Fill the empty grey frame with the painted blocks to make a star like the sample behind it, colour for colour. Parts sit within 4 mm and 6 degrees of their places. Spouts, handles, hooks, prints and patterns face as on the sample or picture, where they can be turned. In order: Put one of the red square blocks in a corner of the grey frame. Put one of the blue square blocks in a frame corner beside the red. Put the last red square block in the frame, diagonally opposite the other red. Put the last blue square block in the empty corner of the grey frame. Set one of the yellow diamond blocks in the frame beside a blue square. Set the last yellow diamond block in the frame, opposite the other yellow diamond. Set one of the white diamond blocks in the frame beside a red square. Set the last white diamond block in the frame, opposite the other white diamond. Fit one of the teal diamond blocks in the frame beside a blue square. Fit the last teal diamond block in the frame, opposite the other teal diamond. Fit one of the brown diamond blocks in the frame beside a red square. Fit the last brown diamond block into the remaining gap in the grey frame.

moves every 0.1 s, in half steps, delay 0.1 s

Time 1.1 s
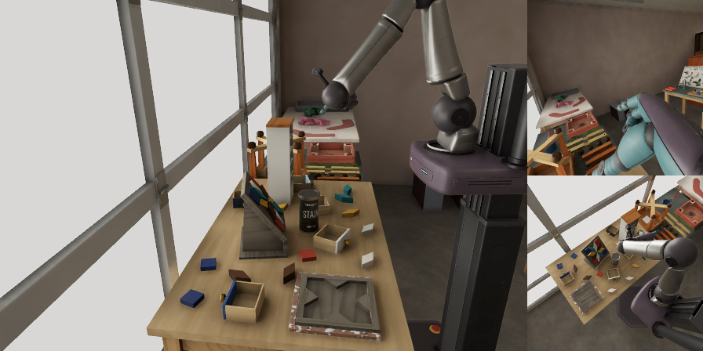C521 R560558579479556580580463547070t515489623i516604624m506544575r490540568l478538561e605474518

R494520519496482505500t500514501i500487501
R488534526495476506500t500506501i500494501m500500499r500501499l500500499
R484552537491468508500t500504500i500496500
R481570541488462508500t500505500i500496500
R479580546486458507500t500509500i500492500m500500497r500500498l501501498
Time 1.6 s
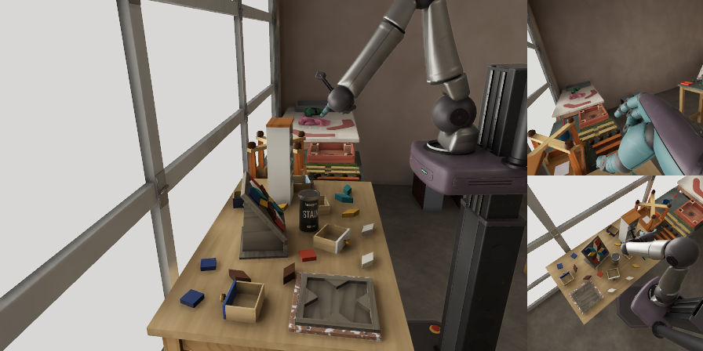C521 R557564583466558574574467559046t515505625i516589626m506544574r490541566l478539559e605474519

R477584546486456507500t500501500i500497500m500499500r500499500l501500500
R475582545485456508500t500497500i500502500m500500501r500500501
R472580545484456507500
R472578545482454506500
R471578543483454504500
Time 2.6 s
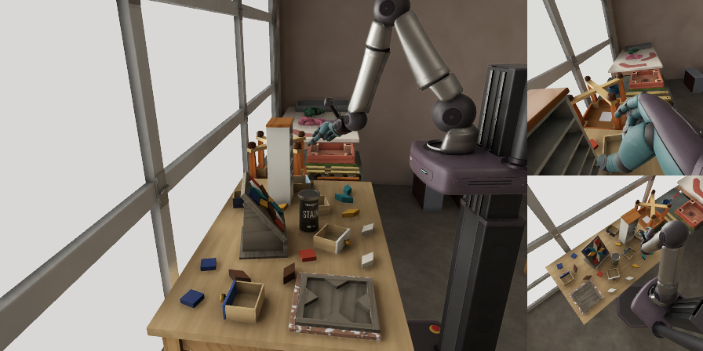C521 R542596599429565528526487596045t515506625i516587626m506544574r490540566l479539559e592484538

R468578546484454500500
R472572542484458500500
R480562536487464500500
R488548526490472499500
R494534516493478499500
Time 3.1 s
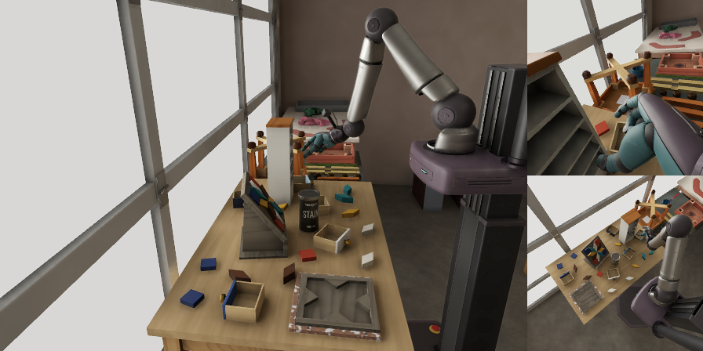C521 R536611607426567500499498600045t515506625i516587626m506544574r490540566l479539559e591495558

R498520509
hold
hold
hold
hold
hold
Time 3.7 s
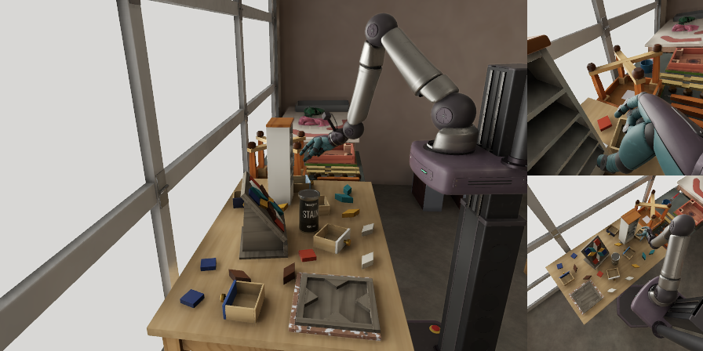C521 R535615608426567493491500600045t515506625i516587626m506544574r490540566l479539559e593498565

hold
R503496497
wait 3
R502500501500498500500i500501500
R495502509501494498500
R487508518500486497500
R479520534500478497500
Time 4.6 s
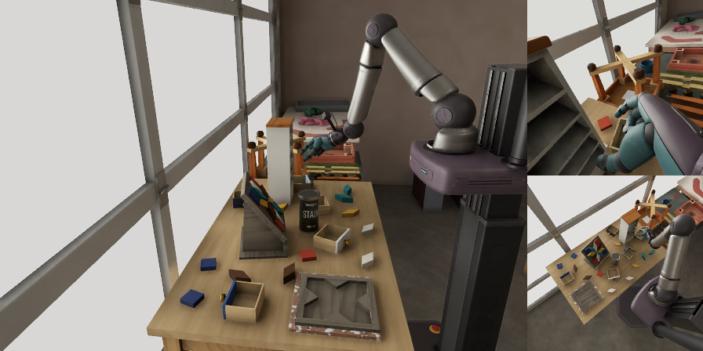C521 R535615608426567492490500600046t515505625i516588626m506544574r490540566l479539559e593498565

R473532548500470497500
R468544562501464498500
R462550570503458497500
R453556573504456493500
R443558570505456488500
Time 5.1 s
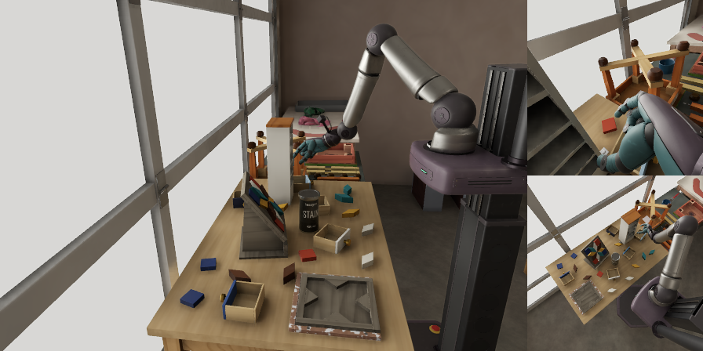C521 R529621617431569478470500595046t515505625i516588626m506544574r490540566l479539559e598507577

R434560562510458482500
R428560554513460479500
R424556543517462477500
R426552537518464476500
R438544529518468479500
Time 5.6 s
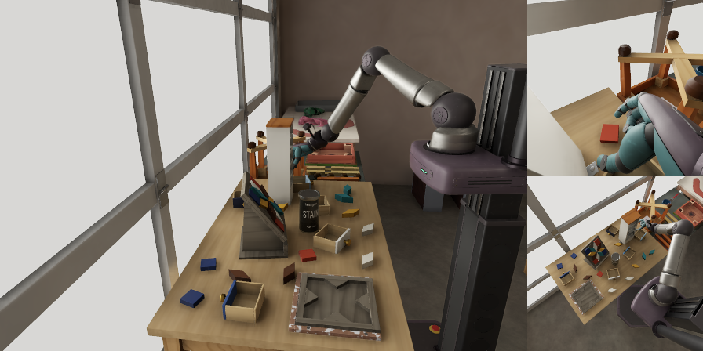C521 R516634629447577464444500583046t515505625i516588626m506544574r490540566l479539559e596525586

R452538519516474482500
R470530511513482488500
R482522506511486491500
hold
R497506500
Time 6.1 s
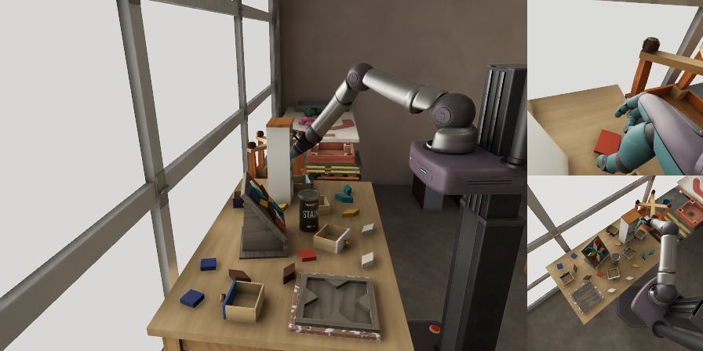C521 R507642633463586464430500572046t515505625i516588626m506544574r490540566l479539559e584537583

hold
hold
hold
R501514496t500503500i500496500
R501530496
